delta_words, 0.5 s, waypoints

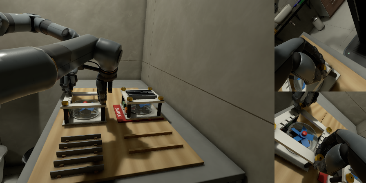R -124 237 596, 0 100 0, -25 0 97, 17, tips 17 32 123, 25 65 124, 6 66 124, -13 42 57. L -300 236 701, 0 100 0, 9 0 100, 15, tips 17 -31 123, 25 -62 124, 6 -64 124, -13 -41 57. Base. Camera 1171, 2 31 95, 100 -7 0

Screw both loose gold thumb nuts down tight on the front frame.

R up 1 away 1 cw 53 tipright 1 close 15t500505499i500497500m500497499r500501500 L right 1 up 1 cw 53 close 14t500495499i500502500m500502499r500499499 B500500500
